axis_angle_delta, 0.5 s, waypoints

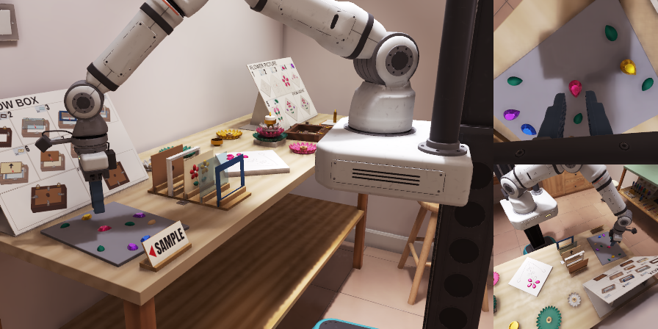R 583 383 827, -1 -1 -100, 74 -68 0, 23. Base. Camera -43 1089 1200, 36 -88 -31, -93 -37 0

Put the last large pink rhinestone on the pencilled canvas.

position: 0.1 0.1 -4.8; rotation: 0.27 -0.16 -0.95 1.6
